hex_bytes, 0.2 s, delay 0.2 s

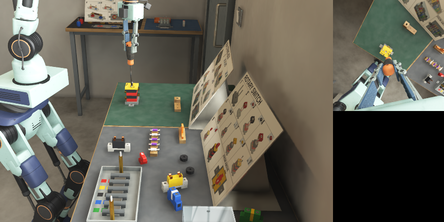R -145 413 1427, -3 100 -1, 76 1 -65, 31. Base. Camera 681, 1 45 89, 100 -2 0

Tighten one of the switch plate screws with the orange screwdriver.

8047F2801831815D9FD74800800800
